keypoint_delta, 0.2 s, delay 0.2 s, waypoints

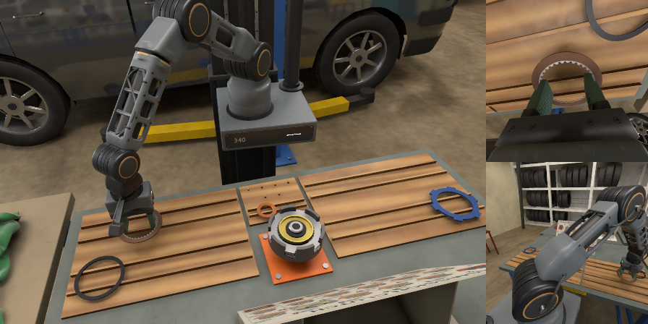R -283 609 519, -1 100 -1, -98 -1 -21, 54. Base. Camera 673, -3 64 77, 100 5 0

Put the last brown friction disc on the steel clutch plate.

R593473486507500503499501500 B500500500
